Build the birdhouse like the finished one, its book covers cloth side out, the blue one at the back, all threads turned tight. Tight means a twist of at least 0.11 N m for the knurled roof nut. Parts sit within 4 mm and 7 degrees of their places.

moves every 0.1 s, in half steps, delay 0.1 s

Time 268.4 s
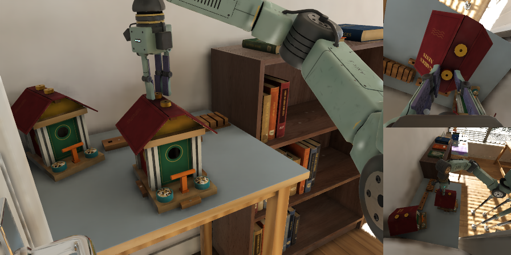C525 R477549419500600500423500436024e560520401

R500500500500622500500
R500500500500624500500e506474489
R500500500500622500500
R501500502500620500500e507472486
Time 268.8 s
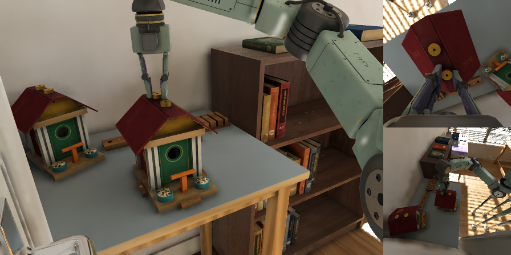C525 R477549419500600500400500510022e561516399

R501500502500622500500
R500500500500622500500e502494496
R500500500500624500500
R500500500500622500500e500506503
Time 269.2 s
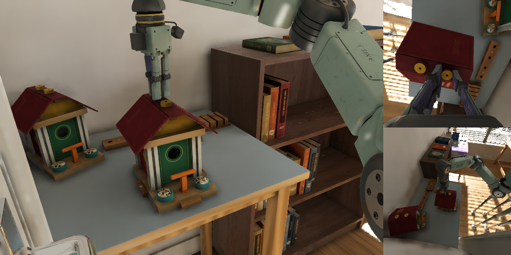C525 R477549419500600500455500589022e562512397

R500500500500622500500
R500500500500622500500e498504501
R500500500500622500500
R500500500500622500500e500500500
